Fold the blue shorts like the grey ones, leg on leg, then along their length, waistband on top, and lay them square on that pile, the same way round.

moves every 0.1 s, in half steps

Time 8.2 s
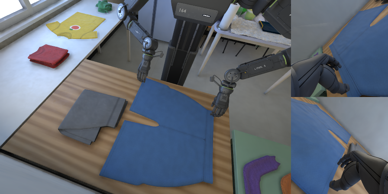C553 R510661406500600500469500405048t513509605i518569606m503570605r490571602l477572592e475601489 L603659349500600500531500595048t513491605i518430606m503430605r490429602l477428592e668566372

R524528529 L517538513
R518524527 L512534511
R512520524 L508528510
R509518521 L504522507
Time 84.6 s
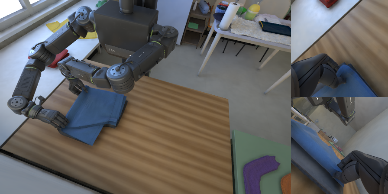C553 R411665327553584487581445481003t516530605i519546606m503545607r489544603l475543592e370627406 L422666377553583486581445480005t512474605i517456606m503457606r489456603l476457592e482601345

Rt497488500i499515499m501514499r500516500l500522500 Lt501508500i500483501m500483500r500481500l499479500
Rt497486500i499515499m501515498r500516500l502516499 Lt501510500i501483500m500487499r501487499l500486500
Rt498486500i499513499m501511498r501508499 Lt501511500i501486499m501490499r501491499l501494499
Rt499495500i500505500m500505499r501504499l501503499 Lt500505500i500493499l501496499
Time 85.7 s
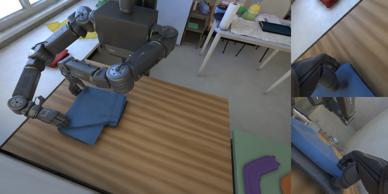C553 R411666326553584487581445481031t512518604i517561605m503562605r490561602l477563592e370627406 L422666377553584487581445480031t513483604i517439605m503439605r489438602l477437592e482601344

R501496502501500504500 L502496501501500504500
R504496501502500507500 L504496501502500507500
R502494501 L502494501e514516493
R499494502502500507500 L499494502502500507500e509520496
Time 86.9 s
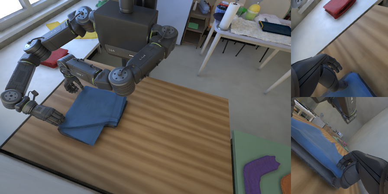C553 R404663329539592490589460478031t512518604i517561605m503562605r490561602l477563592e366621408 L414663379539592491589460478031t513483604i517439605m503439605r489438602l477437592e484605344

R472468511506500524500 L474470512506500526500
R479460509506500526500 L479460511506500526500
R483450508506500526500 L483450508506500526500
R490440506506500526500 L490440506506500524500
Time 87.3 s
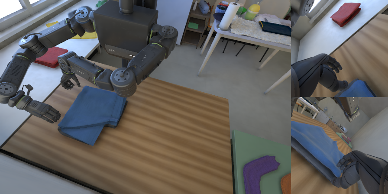C553 R400657330526596493594473477031t512518604i517561605m503562605r490561602l477563592e364616409 L410657381526596493594473477031t513483604i517439605m503439605r489438602l477437592e486605343

R495432505506500524500e487450493 L495434503506500524500
R499432502507500522500e488444491 L499432502507500522500e526478478
R503438503506500518500e490446489 L502438501505500520500e524470479
R504456501505500514500 L504458501e516476486
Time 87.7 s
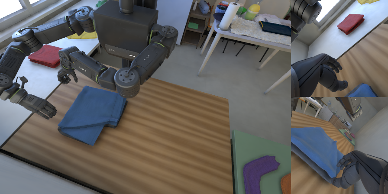C553 R399647331514599496596485477031t512518604i517561605m503562605r490561602l477563592e361608408 L409647381514599496596485476031t513483604i517439605m503439605r489438602l477437592e489601339

L504476501502500507500e508484492
hold
hold
hold
hold
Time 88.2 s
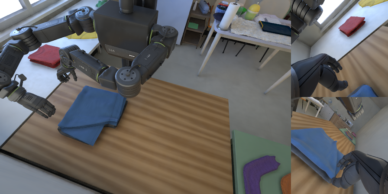C553 R399645331512599497596488477031t512518604i517561605m503562605r490561602l477563592e361606408 L409645381513599497596487476031t513483604i517439605m503439605r489438602l477437592e490599338

hold
L504500501
R506498500 L506500500
L507500498
R508498500
hold
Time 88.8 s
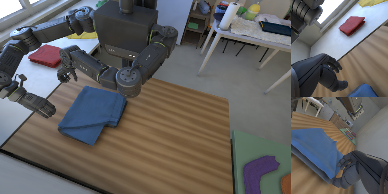C553 R399645330512599497596488477031t512518604i517561605m503562605r490561602l477563592e361606407 L409645381513599497596487476031t513483604i517439605m503439605r489438602l477437592e491599338

hold
hold
R504500501 L504500501
R515502500 L516502500
R526508496 L530506495499500502500
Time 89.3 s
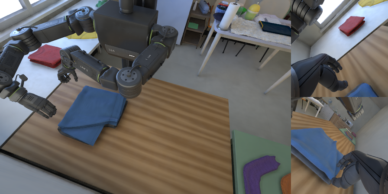C553 R400645330512599497596488476031t512518604i517561605m503562605r490561602l477563592e361606407 L410646380513599497596487476031t513483604i517439605m503439605r489438602l477437592e491599338

R539512494499500502500 L543512493
R548518492 L551518488501500504500
R550524490501500504500 L554524489
R552530491501500504500 L554530489501500504500
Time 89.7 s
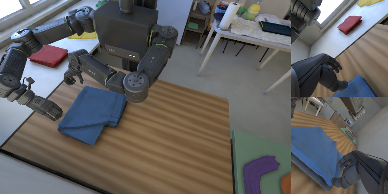C553 R407648329511599498597489477031t512518604i517561605m503562605r490561602l477563592e363607405 L418649379510599497597489476031t513483604i517439605m503439605r489438602l477437592e498602335

R548536492501500504500e514510477 L552536491501500504500
R546540491501500504500 L548542490501500504500
R537544493501500504500 L541546492
R533548494501500504500 L535548493501500504500
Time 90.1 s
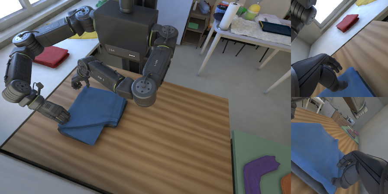C553 R413655327508600498597491477031t512518604i517561605m503562605r490561602l477563592e365609402 L424655377508600498597491476031t513483604i517439605m503439605r489438602l477437592e506606332

R524548496501500504500 L526550496
R519548499501500504500 L519548497501500504500
R513546499499500504500 L515546500
R508540500499500504500 L510540501501500502500
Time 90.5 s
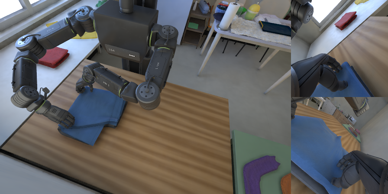C553 R416663327506600499597494477031t512518604i517561605m503562605r490561602l477563592e367612400 L427663377506600498597494476031t513483604i517439605m503439605r489438602l477437592e510611332

R506532502 L506532502
R504524501 L504524501
R502516501 L502518501
R502512501 L504514501
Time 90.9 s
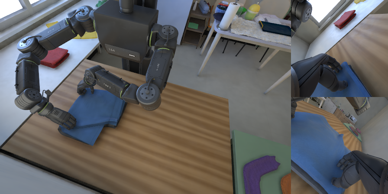C553 R416666327505600498597494477031t513518604i517561605m503561605r490561602l477563592e368614400 L427666377506600499597494476032t513483604i517438605m503439605r489438602l477437592e511614333

hold
R502506501 L504508499m500501500
Lt500499500
Li501501501
Rm500499501 Lr501500500
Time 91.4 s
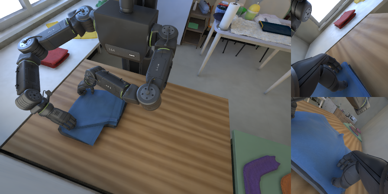C553 R416667327505600498597494476031t513517604i517561605m503561605r490561602l477563592e368614400 L427667377505600499597494476031t512483604i518438606m503439605r489438602l477437592e511614333

L502504501m501500500
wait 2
R501492502 L504494501i500501499
R501482502 L504482501
R502466501 L504468501e496474493
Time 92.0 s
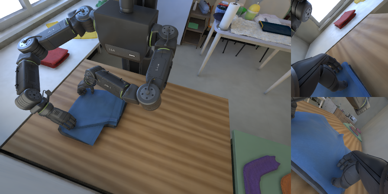C553 R416666327505600498597494477031t513517604i517561605m503561606r490561602l477563592e368614400 L427666377506600499597494476031t512483604i518439605m504439605r490439602l477437592e511614333

R502454501t499501500m500500499e492476498 L502454501m499500500r499500500
R504440501 L502442501
R503436503 L501436502
R503450503 L501452502
